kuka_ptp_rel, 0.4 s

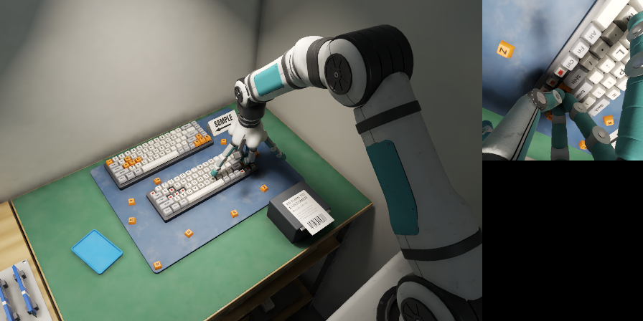R joints 13 48 89 0 41 7, 642 -133 55, 3 -1 -100, 94 -34 3, 0, tips 0 -9 148, 104 -33 137, 5 1 148, -6 -1 148, -104 -34 137. Torso joints 764. Base. Camera 107 382 895, 48 -45 -75, -63 -77 5

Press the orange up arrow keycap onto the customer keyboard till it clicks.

PTP_REL {A1 -0.26, A2 -3.46, A3 1.11, A4 0.00, A5 2.30, A6 0.26}
GRIP(2.3)
SET_thumb({thumb_x 0.0, thumb_y 2.5, thumb_z -2.0})
SET_index({index_x -1.3, index_y 1.0, index_z 0.4})
SET_middle({middle_x -2.5, middle_y -2.4, middle_z -2.3})
SET_ring({ring_x 2.6, ring_y -3.1, ring_z -2.0})
SET_little({little_x 1.1, little_y 0.0, little_z 1.0})
